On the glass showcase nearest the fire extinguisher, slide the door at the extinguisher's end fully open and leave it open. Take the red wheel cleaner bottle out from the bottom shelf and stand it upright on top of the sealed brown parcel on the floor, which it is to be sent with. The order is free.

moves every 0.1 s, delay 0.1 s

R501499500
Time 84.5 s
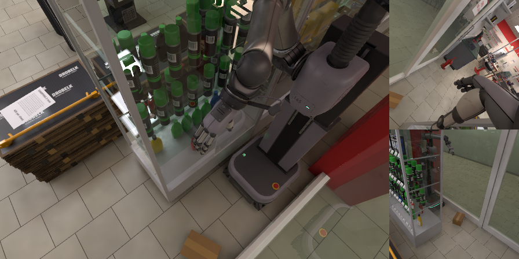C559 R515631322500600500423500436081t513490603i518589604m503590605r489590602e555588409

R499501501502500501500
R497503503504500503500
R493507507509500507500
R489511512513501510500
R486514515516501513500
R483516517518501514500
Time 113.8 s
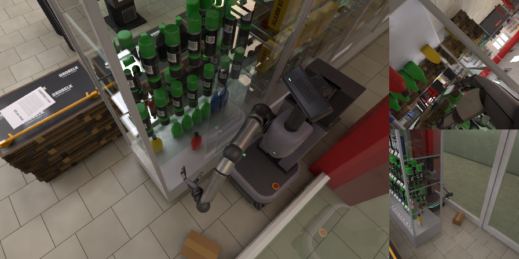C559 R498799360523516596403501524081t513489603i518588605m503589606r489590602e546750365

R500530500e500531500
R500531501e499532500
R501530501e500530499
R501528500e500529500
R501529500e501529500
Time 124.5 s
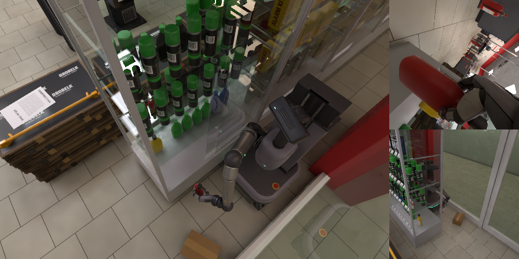C559 R508848346458535584411500455037t514514604i518564605m503564605r489559602e550771367

R506511452499475500500t497528492r501497500e498518494
R506511452500475500500e499518494
R505511452500476501500e498520495
R505511453500476501500e498521495
R505511453500475500500r501495499e496521497
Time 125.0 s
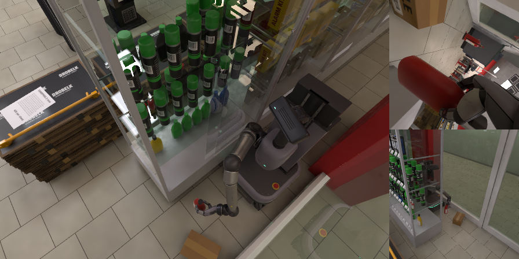C559 R509853325432535564431500427037t512514604i518564605m503564605r490560602e549779365

R505511453500475500500e497519498
R504511453500475500500e500518496
R504511454500475500500
R504511454500475500500
R504511454500475500500
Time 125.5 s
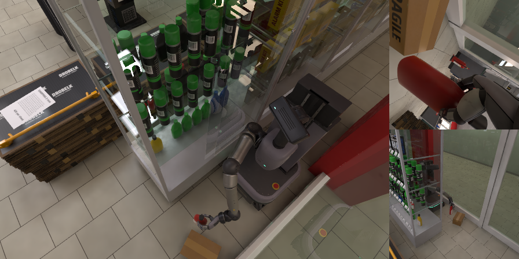C559 R511859305414535537460500408037t512514604i518564605m503564605r490560602e549787363

R504511453500475500500
R503511454500475501500
R503511454500475501500
R502511456500476500500
R502510458500477500500
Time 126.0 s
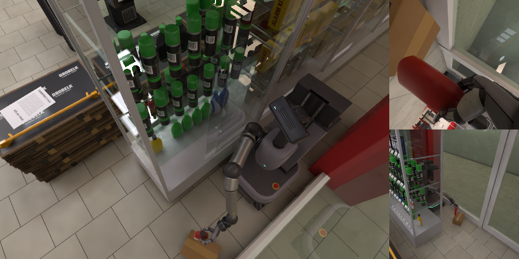C559 R512864285407535505494500400037t512514604i518564605m503564605r490560602e552794360

R502508465500481500500
R501505473500485500500
R501502483500490500500
hold
R500499497
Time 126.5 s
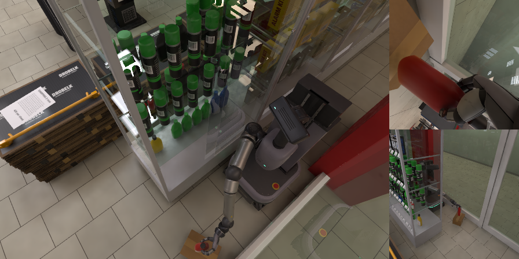C559 R513868272408536484517500401037t512514604i518563605m503564605r490560602e555803359

hold
hold
hold
R500502500
R500506500t500528492r500495499
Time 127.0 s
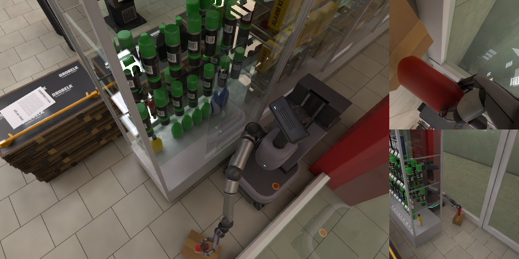C559 R513868271408536483518500402037t512514604i518563605m503564605r490560602e555803359

R501513500
R501517500
R501519500
R501516500
R501511500
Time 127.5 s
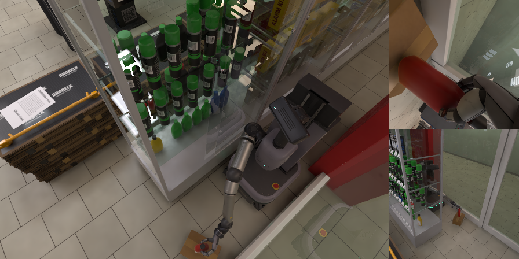C559 R513875271408536483518500402037t513514604i518564605m503564605r490559602e557810359

R500506500
hold
hold
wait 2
R501499501t499515498i499492499m500495499r500498499
Rt501500500i500499500m500499500r500499500
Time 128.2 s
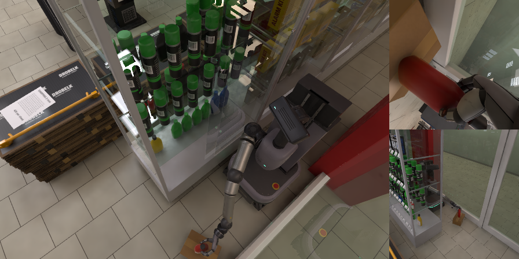C559 R513877271408536483518500402037t513514604i518564605m503564605r490559602e558814360

R502499501t500499500i500502500m500502500r500502500
Rt500498500i500503500m500503500r500503500
R503499500t499498500i500504500m500504500r500504500
R504499500t499493500i500507500m500507500r500509500
R507498501t499486499i500514500m500514500r501517500
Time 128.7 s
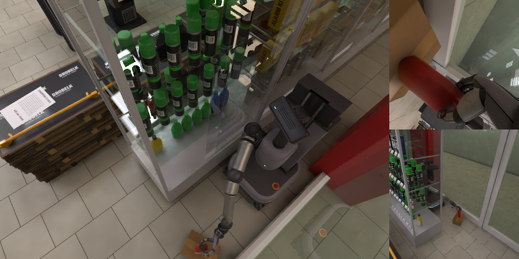C559 R513877271408535483518500402045t513510605i518568605m503568606r490564603e558814360

R511497503t500481499i500517500m500521500r501525499
R519495504t500485498r500519498e496485498
R526493505i500508498m500509499r499510499
R531490505r499503500
R534487506t500499500
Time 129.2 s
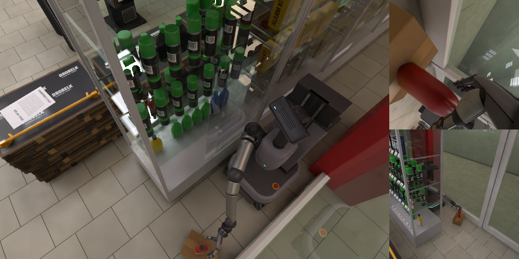C559 R520876272408535483518500402081t513490603i518586605m503589605r490590602e558810359

R537483507e499475498
R538478507i500504499e496477499
R534478506e498479499
R527481504
R517487503
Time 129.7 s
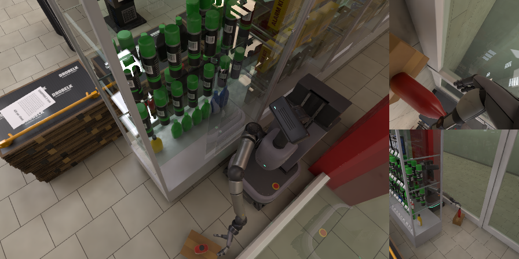C559 R534868275408535483518500402081t513489603i518588605m503589605r489590602e557800358

hold
hold
hold
hold
hold
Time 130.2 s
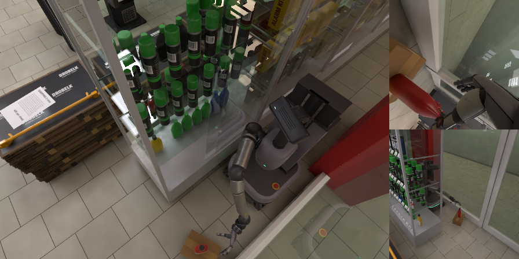C559 R537866276408535483518500402081t513489603i518588604m503589605r489590602e558796357

hold
hold
hold
hold
hold
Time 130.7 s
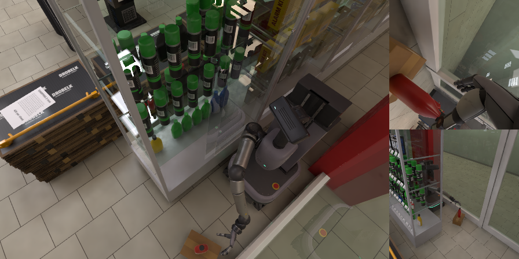C559 R537866276408535483518500402081t513489603i518588604m503589605r489590602e558797357

hold
hold
hold
hold
hold
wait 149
done
